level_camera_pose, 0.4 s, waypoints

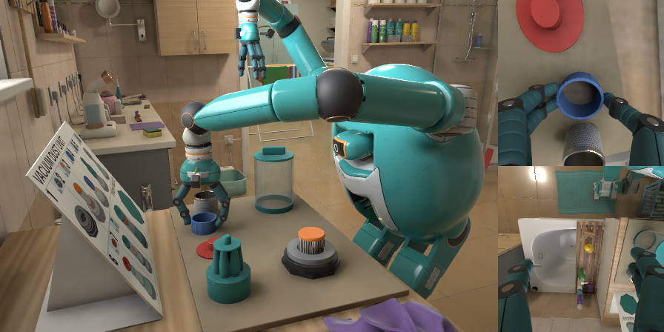R 1 81 1240, 0 100 0, 40 0 -92, 126, tips 0 -75 146, 12 74 147, -12 74 147. L -115 378 815, -1 100 0, -100 -1 7, 55, tips 0 36 145, 12 -36 147, -12 -36 147. Base. Camera 417, -1 30 95, 100 3 0
R500520560500600500540500408126t500500500i500500500m500500500 L471595454499600500400499507055t500500500i500500500m500500500 B500500500

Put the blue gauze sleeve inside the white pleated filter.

L471594454499600499400499506036t500485497i500512498m500512498
